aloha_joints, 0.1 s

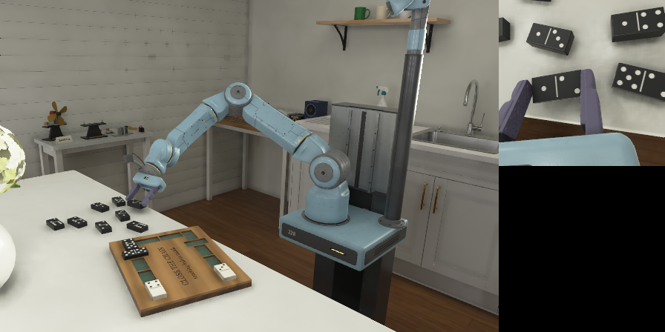R joints 76 56 49 94 27 20 79, 596 -367 33, 79 19 -58, 23 -97 0, 55. Torso joints 518. Base. Camera 1201 719 488, -69 -67 -27, -70 72 3
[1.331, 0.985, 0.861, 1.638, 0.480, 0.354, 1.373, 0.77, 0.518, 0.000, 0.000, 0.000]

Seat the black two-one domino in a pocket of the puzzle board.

[1.322, 0.925, 0.865, 1.684, 0.525, 0.318, 1.418, 0.73, 0.518, 0.000, 0.000, 0.000]
